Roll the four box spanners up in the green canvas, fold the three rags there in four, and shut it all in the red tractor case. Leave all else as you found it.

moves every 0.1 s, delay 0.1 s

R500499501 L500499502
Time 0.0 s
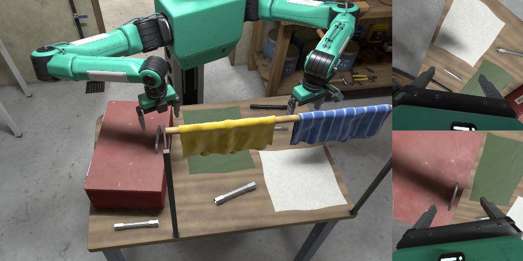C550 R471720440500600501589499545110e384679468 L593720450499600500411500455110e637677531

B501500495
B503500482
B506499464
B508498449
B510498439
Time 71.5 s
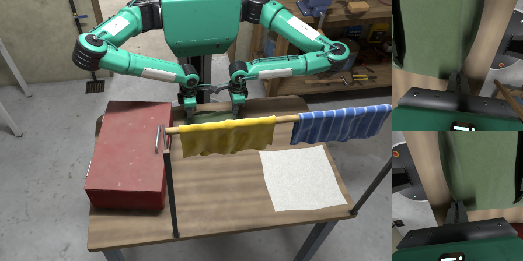C550 R494775497500600497515497401005e415675479 L543774503500600497486503599006e634710516

hold
R499501500499500500509
R499501500499500500492 L501501500500500500497
hold
hold
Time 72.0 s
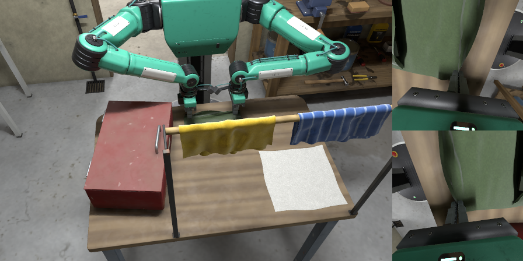C550 R494775496501600496515496401002e415675479 L543774503500600497486503599002e634710516

hold
L500501501499500500497
hold
hold
R500499500501500500500 L500499500501500500500
R500495499 L500496499502500500500
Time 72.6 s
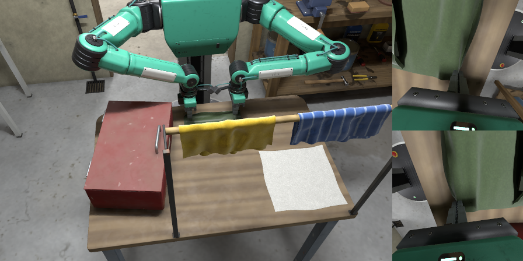C550 R494775496501600496515496401002e415675479 L543774503500600496486504599002e634710516

R500490498503500501500 L501490498503500500500
R500485497504500501500 L501484497504500500500
R500481495505500501500 L501480495504499500500
R500479494505500501500 L500479494505499501500
R501479493506500501500 L500478493506500501500
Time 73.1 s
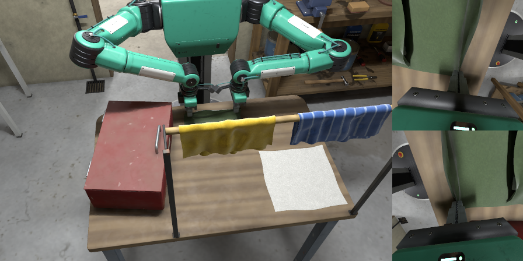C550 R495769494500600502515502401002e413673480 L543769501500600502486498599002e634707516

R502479491506500501500e496493503 L501479491507500501500
R501480490507500501500e497494503 L501480490507500501500
R501481489507500501500 L502481489507500501500
R501482487507500501500 L502481487506500501500
R502483486507500501500 L502482487507500501500
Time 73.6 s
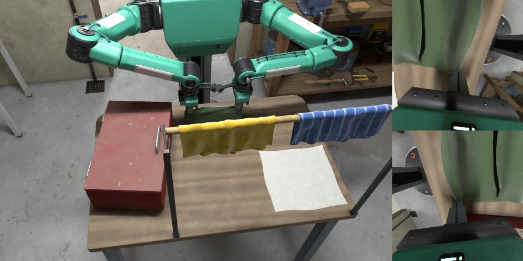C550 R495758489498599514515514402002e410670482 L544758496498599514486486598002e634702515

R502484486506500501500 L502484487507500501500
R502484486506500501500 L502484486507500501500
R502486485507500501500 L502486485507500501500
R502487484507500502500e504504496 L502487483507500500500e491494493
R502489483507500502500e510504495 L502489482507500500500
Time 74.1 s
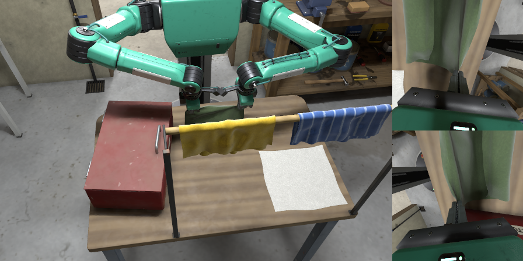C550 R497750480497597526514526405002e411670482 L545750487496596527486473595002e631700513

R503490482507500501500e512504495 L502490482507500501500
R503492481507500501500 L503492482507500501500
R503492481507500501500 L503492481507500501500
R503494481507500501500 L503494480506500501500
R503496480507500501500 L503496481506500501500e486493491
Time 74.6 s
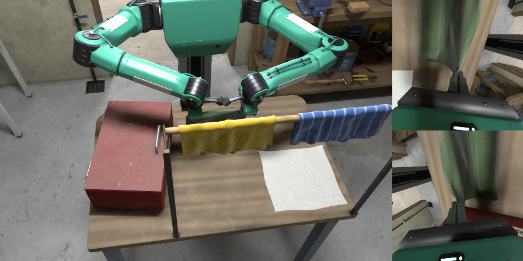C550 R498745470495592539513539409002e416672479 L547745477494592539487460591002e626698508

R503498480507500501500 L503498481507500501500e486488491
R503499480506500501500 L503499480507500501500e482491489
R502501480506500502500 L502501480506500501500e481493489
R502502480506500502500 L502502480506500501500e480493489
R503503481506500501500 L503503481506500500500e480498489
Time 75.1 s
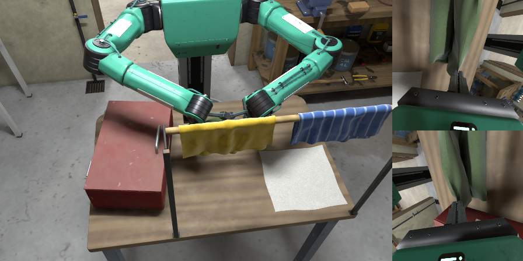C550 R500745459493586550512551415002e424678476 L548745466492586551488449585002e618694504

R503507482506500501500 L503508483506500500500e478501488
R503508482506500501500 L502509482506500501500e476500488
R502510483506500501500 L502509482505500501500e476503489
R502511484505500501500 L502511484505500501500e477509490
R502512485505500501500 L502513487505500500500
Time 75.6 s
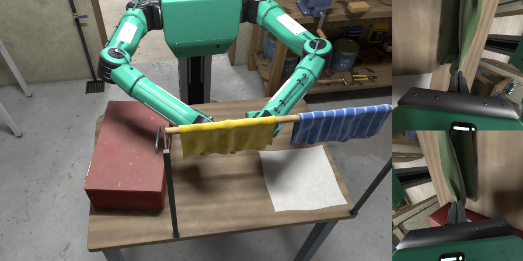C550 R501749448491580560511561421002e435685473 L550749455491579560489439578002e608693498

R502514487505500501500 L502516489505500500500e475511490
R502517489505500500500 L502518490505500500500e474511491
R501518491504500500500 L501518491504500501500e475512491
R501519493503500501500 L500519494503500501500
R501520496503499501500 L500520497502500500500
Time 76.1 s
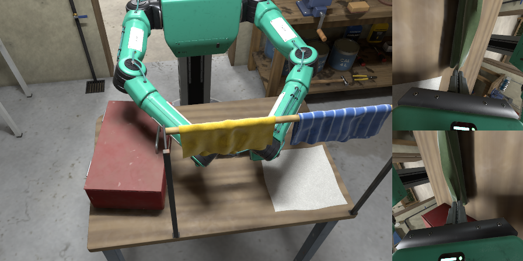C550 R502757441491573567510568427002e446694472 L551758448490573568490432572002e597699494

R500520499 L501520500
R500520502501500500500 L500519502501500500500
R499517503 L499516504
R499513504 L499511504
R499508503 L500506503
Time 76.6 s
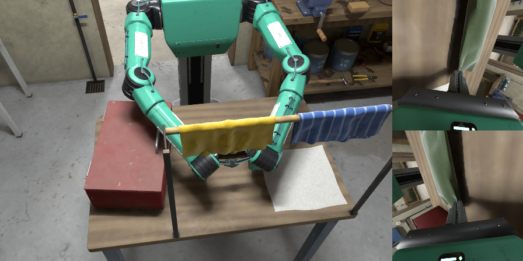C550 R503768440490571570510570430002e452703472 L551768448490571570490429570002e592706493

R499504503 L500502503
hold
hold
hold
R500499501500500500510 L500499501500500500510
R500499500499500500508 L500499500499500500508
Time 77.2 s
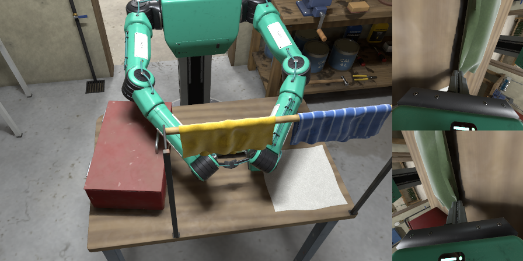C550 R502771440490571570510570430002e451704472 L551770448490571570490430570002e593707493

R500499499498500500500 L500499499498500500500
R500499498497500500506 L500499498497500499506
R500499496495500499500 L501499496495500499500
R500499494492500499508 L501500494492500499500e501493500
R501499491488500498500 L502500491488500498500e506488502
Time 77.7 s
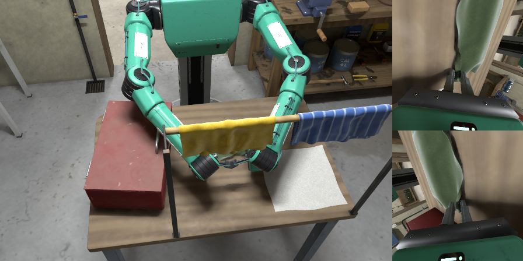C550 R503771439490574566511567427016e451703472 L551770446490574566489433573016e593706493

R502499488485500498504 L502499488484500498506
R502497488483500497500 L502496487482500498500
R501493488482500497508e484478501 L502492488482500497508
R501485491482500497500 L501485491483500497500
R500478494483500498508 L501479494483500498508
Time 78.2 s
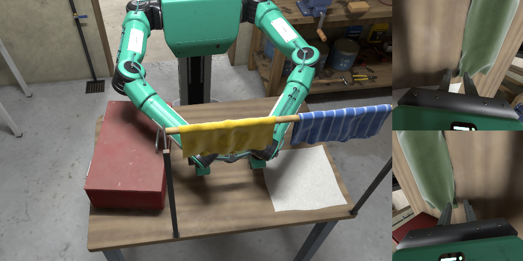C550 R504770432494590544513544411030e443694472 L552769440494590544487456589030e601698495

R500475497484500498500 L501475496484500498500e517476509
R501476498486500498500 L500476497486500498500e512476508
R500482498491500498500 L500483498491500499500e507486505
R499489499495500499500 L500491500495500499500
L500496500
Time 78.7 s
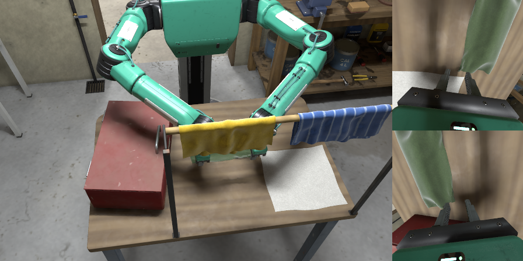C550 R504759430497598519514519403038e434680474 L553758437497598519486481597038e609686500

R500499501499500500503 L500498501499500500503
hold
hold
hold
R500499501
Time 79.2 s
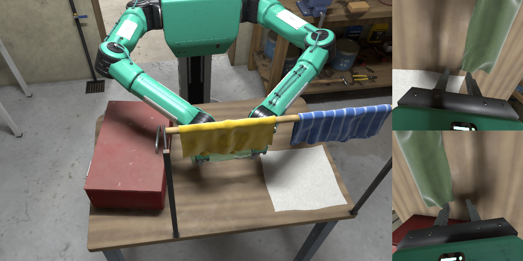C550 R504758429497599517514517403041e433679474 L553758437497599517486483598041e610685500

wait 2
R499495502499498499500 L503499502
R498491503499496499500 L506498504
R496484504497493499500 L511496506499500500500
R495478505496489498500 L516495508498500500500
R493472506494486497500 L521494511497500499500
